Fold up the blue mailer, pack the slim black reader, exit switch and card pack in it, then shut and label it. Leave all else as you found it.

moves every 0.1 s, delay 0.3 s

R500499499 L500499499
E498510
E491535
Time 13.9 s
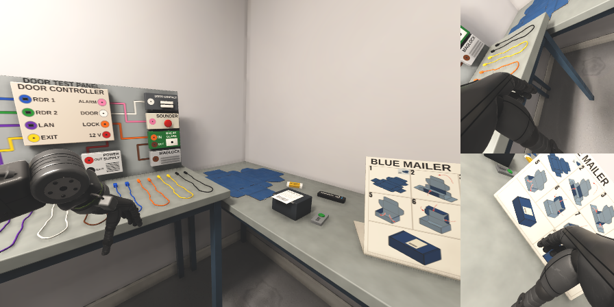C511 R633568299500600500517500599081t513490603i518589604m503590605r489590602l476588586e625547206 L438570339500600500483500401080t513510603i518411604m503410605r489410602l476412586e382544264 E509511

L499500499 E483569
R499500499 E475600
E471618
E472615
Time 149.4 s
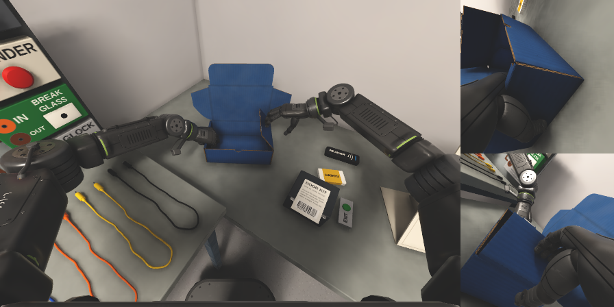C549 R541605361465593509409464522061t512502605i518576605m503576605r490577603l477576591e601573286 L480631366504590543400503503005t509470603i517454604m503452604r489452602l477451592e410572296 E500550

R479533504500489501500
R483536504500492496500
R488531503500495494500i500498500
R493520502m500502500
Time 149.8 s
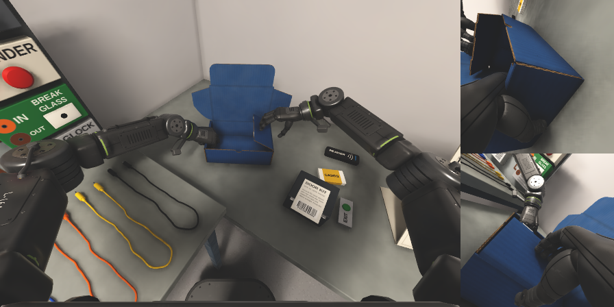C549 R536612362461592504408461510062t512502605i518579605m503575605r490577603l477576591e593577291 L480631366504590543400503503005t509470603i517454604m503452604r489452602l477451592e410571296 E500550

Ri500497500
hold
hold
hold
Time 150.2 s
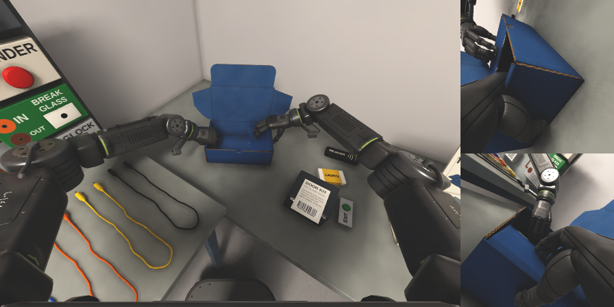C549 R533619362465594503406465506062t512502605i518577605m503577605r490577603l477576591e589579293 L480631366503590543400502502005t509470603i517454604m503452604r489452602l477451592e410571296 E500550

R499505501499500497500t500502500r500498500l500497500
R498507501499500495500t500504500r500496500l500495500e500495502
R499508501499500494500l500496500
R500507502499500494500t500499500i500499500r500496500l499500499
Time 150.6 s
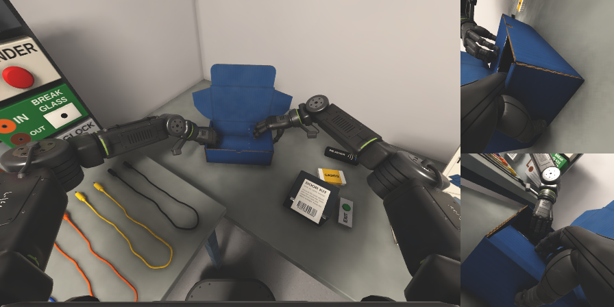C549 R533619362466594503406466506062t512503605i518577605m503577605r490576602l477575592e589579293 L480631366503590543400502502005t509470603i517454604m503452604r489452602l477451592e410571296 E500550

R500506502500500493500t501505500i500495500m500497500l499503499
R501506502500500493500t501506500
R501505501500500493500t501507500i500495500m500497500r500499500l499503498
R501505501499500493500t500507500i500495500m500497500l499501498
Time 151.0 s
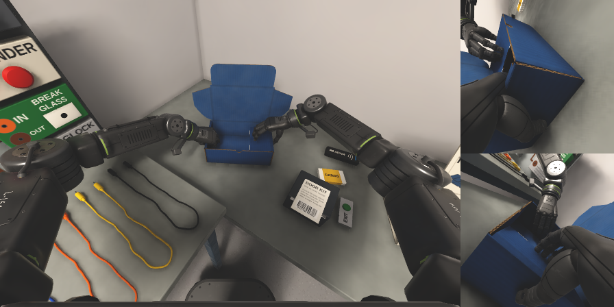C549 R533621362472596502404472506060t512504605i518576605m503577605r490573602l478569593e589577294 L480631366503590543400502502005t509470603i517454604m503452604r489452602l477451592e410571296 E500550

R501505501499500493500t500507500i499494500m500496500r500499500
R501505501499500493500i499494500m500496500l499499499
R502506501499500493500t501506499i500493500m500496500l499499499
R502506502500500493500t501506499m500496500l500498500
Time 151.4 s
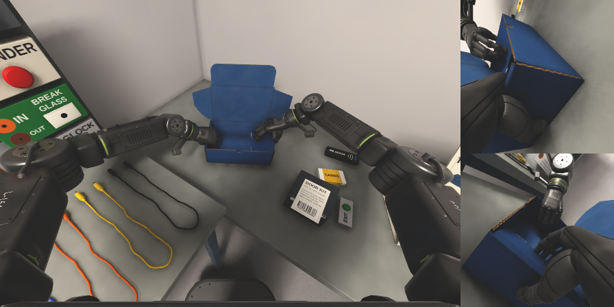C549 R534622362480598502402480506052t512509605i518573605m503574605r490572602l477569592e588576294 L480631366503590543400502502005t509470603i517454604m503452604r489452602l477451592e410571296 E500550

R502507502504500493500i500493500m500495500l500498500
R502507502510501493500t500504500i500493500m500495500r500499500l500498500
R502507501513501493500t500504500i500492500m500495500l500497500
R502507502515501493500t499504500l500497500
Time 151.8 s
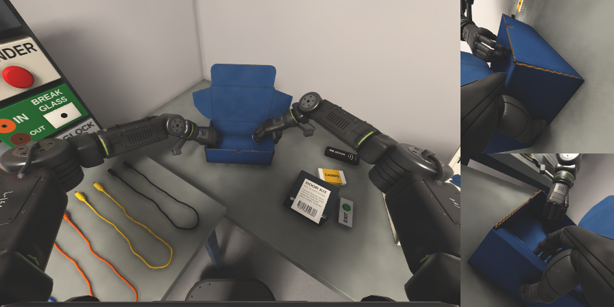C549 R535624362487599502401487506045t513514604i518570605m503571605r490571602l477567592e588575295 L480631366503590543400502502005t509470603i517454604m503452604r489452602l477451592e410571296 E500550

R502507502516501492500t499504500i499493500m500496500l500497500
R502508503516501492500t500505499l500497500
R503509503516502492500t501505499i499494499m500497499l500497500e515496491
R503509503516502493500t501505499i500494499m500497499l500497500
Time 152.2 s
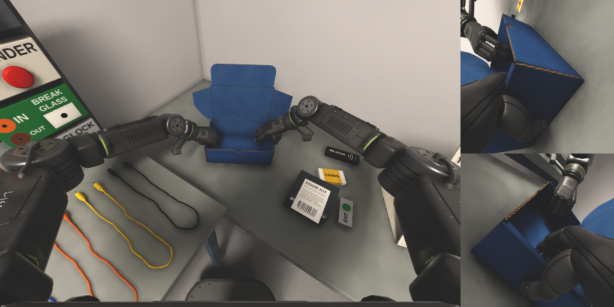C549 R536625363495598517400494506036t512517604i518566605m503566605r490570603l477564592e593575292 L480631366503590543400502502005t509470603i517454604m503452604r489452602l477451592e410571297 E500550

R502509503516502493500l500497500
R502509503515502493500t500503500i500495500m500498500r500499500
R500507502511501495500t500503500i500495500m500498500
Rt500504499i500494499m500498500l500499500
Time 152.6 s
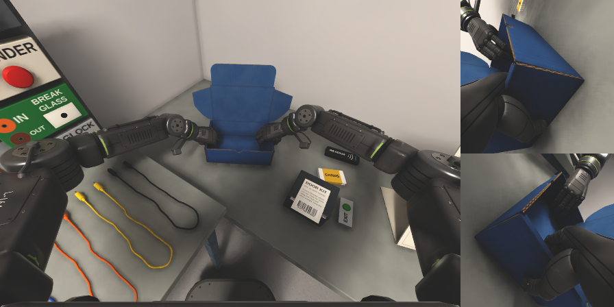C549 R538628364505593537400502508027t513523603i518562605m503562604r490570603l477560592e598573289 L480631366503590543400502502005t509470603i517454604m503452604r489452602l477451592e410571297 E500550

Rt500506499i500493499m500497500r500498500l500498500
Rt500507499i499492499m500497500 L498518500
Rt501508498m500497500l500498500
Rt501510497i499491498m500497499r500498499l500498500
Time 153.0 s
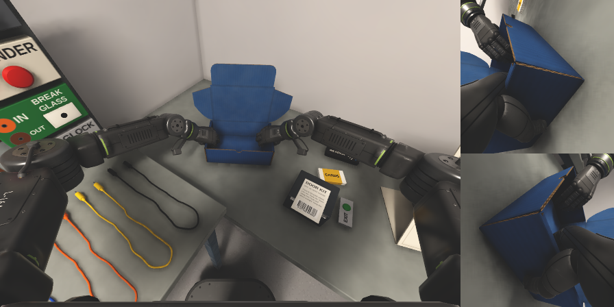C549 R538628364508589544401505509023t513525603i518561605m503560604r490569603l477559592e600573288 L480631366503590543400502502005t509470603i517454604m503452604r489452602l477451592e410571297 E500550

Rt501511497i500489498m500496499r500497499l500498500
R500501503499500501500t501512497
R500499503500499502500t501513496i500488498m500495499r500498500
R500499503500499503500t501515495i500487497r500498500l500499500
R500499503500498504500t501516495i500486497m500494499r500498500
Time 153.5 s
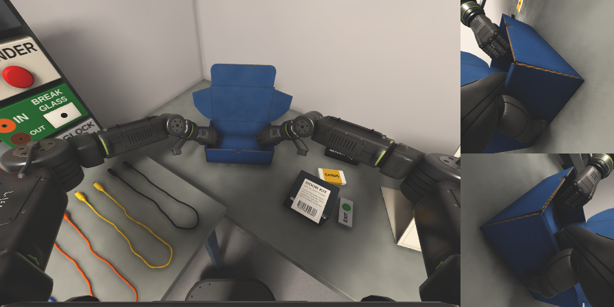C549 R538628364508589544400505509022t513526603i517560605m503559605r490566602l477556592e600573287 L480631366503590543400502502005t509470603i517454604m503452604r489452602l477451592e410571297 E500550

R500499503500498504500t501517494r500498500l500499500
R500499503500498504500t502519493i499485496m500494498r500498500l500499500
Rt502520493i499484496m501493498r500498500l500498500
R500500502t502521492i499483496r500498500
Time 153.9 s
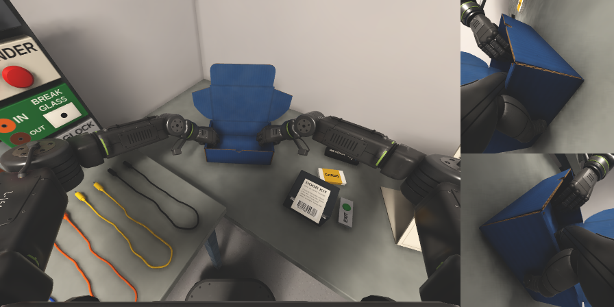C549 R538628364504590544400501507021t513526603i518560606m503558605r490564602l477555592e600574287 L480631366503590543400502502005t509470603i517454604m503452604r489452602l477451592e410571297 E500550

Rt502522491i499482495m500492497r500497500
Rt502523490i499481494m500491497
Rt502524490r500497500
Rt502525489i499480494m500491497r500497500
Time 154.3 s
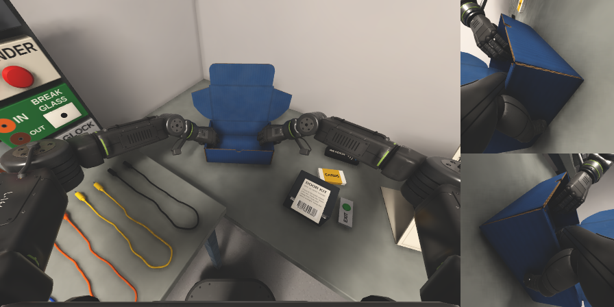C549 R538627365501589545400498506020t514527603i518559606m504558605r490561602l477553592e600575286 L480631366503590543400503503005t509470603i517454604m503452604r489452602l477451592e410571296 E500550

hold
Rt503527487i499482494m500491497r500497500l500498500
R498502502
R497503502499501498500t502523490i499487495m501495498r500498500
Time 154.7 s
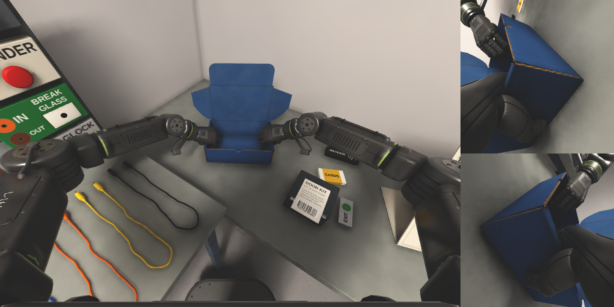C549 R538627365501589545400498506014t514528603i518555605m503555605r490558602l477553592e600575286 L480631366504590543400503503005t509470603i517454604m503452604r489452602l477451592e410571296 E500550

R496505502499502495500t501517493i498492497m500498499r500498500
R495505502499503493500t501512496i499495499
R495505503499503493500t501510496i499497499m500500501
R496504503t501509497i500497499m500501500
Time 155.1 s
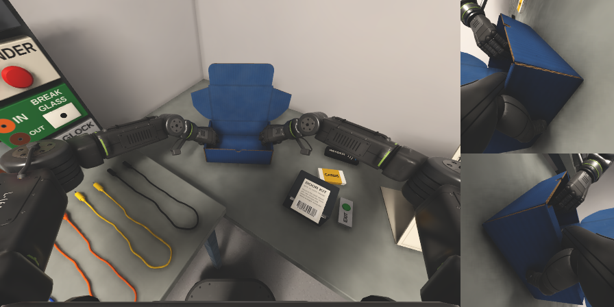C549 R538627365502590544400499507006t514532602i519550604m504551603r490555602l477551592e600574286 L480631366504590543400503503005t509470603i517454604m503452604r489452602l477452592e410572296 E500550

Rt501508497i500498499
Rt500508498i500499500
hold
Rm500500501
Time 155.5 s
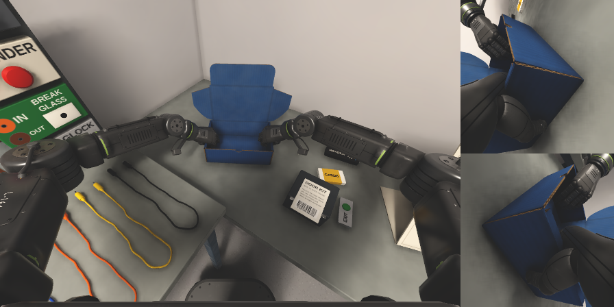C549 R538628365510590544401506510007t513531603i518550604m503551604r490554602l477551592e599573288 L480631366503590543400502502005t509470603i517454604m503452604r489452602l477452592e410571297 E500550

Rt500509497i500497499m500499500l500498500
R498501501500499501500t502519492i499492497m500496499r500498500
R499500501500498503500t504530483i499485494m500493497r500497499
R500499500500498504500t505531482i499485494m500493498r500496499
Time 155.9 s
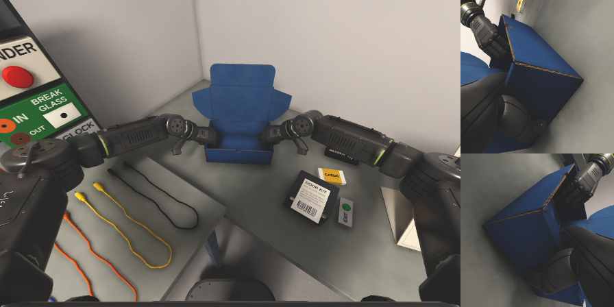C549 R538628365510589544401506510008t513531603i518550605m503552604r490554602l477551592e599573288 L480631366503590543400502502005t509471603i517454604m503452604r489452602l477452592e410571297 E500550

R500499501500498505500t505531482i499485494m501493498l500499500
R499499501500498505500i499484493l500497499
R499499501500498505500t505529483m501492497r500498500
R499499501500498504500r500497499
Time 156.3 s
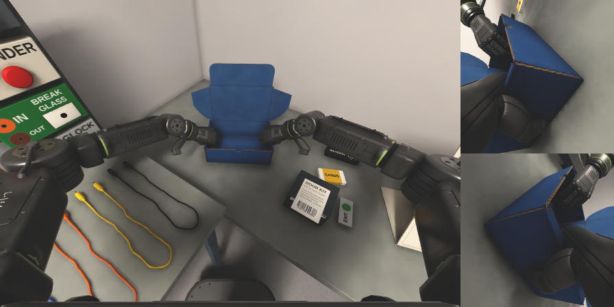C549 R539628365506590544400503508004t512533602i517549604m503550604r490551601l477550592e600574287 L480631366503590543400502502005t509470603i517454604m503452604r489452602l477452592e410571296 E500550

Rm500492496
hold
R498501502
hold
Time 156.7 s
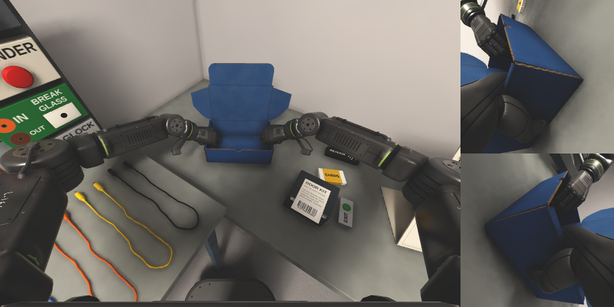C549 R539627364501590544400498506004t512533602i514549604m504550604r490551601l476550592e601575286 L480631366503590543400503502005t509470603i517454604m503452604r489452602l477452592e410571296 E500550

hold
Rt506527485i503485494m500493497
R499504502t505524487i503487495m500494497r500498500
R499507502t505521490i502489496m500495498
R499509501t504519491i500491497m501496498r500499500l500498500
R498510501t503518492i500492497r500498499
